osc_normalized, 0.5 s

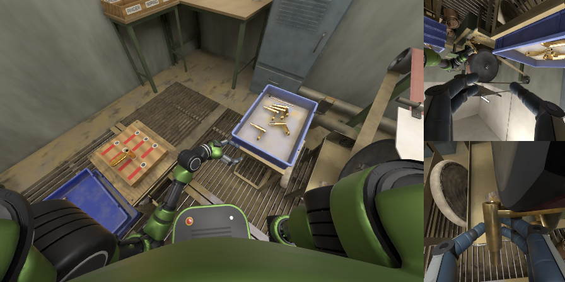R 183 -651 495, 47 -43 -77, -67 -74 0, 20, tips 0 -21 143, 12 16 147, -12 16 146. L 392 -148 694, -5 -94 -34, 100 -4 -4, 51, tips 0 35 145, 12 -34 146, -12 -34 146. Base. Head -4 58. Camera 100 -7 1284, 53 -4 -85, -7 -100 0

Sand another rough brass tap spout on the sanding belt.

[0.000, 0.000, 0.000, 0.000, 0.000, 0.000, 0.92, 0.000, 0.000, 0.000, 0.000, 0.000, 0.000, 0.000, 0.000, 0.000, 0.000, 0.000, 0.000, 0.000, 0.000, 0.000, 0.18, 0.000, 0.000, 0.000, 0.000, 0.000, 0.000, 0.000, 0.000, 0.000, 0.000, 0.000, 0.000, 0.000, 0.000]
